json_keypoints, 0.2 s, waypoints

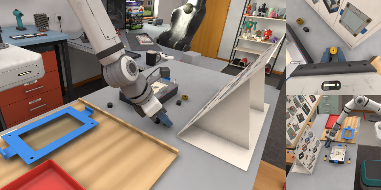R 702 234 17, 42 49 -76, 76 -65 0, 24. Base. Camera 881 -238 369, -44 77 -47, 85 52 6
{"arm": {"points": [651.3, 175.5, 108.5, 685.6, 248.3, 16.9, 718.6, 219.9, 17.1]}, "base": [0.0, 0.0, 0.000]}

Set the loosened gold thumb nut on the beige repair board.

{"arm": {"points": [652.0, 175.0, 131.8, 688.8, 244.6, 39.7, 714.1, 223.2, 39.7]}, "base": [0.1, 0.0, 0.000]}
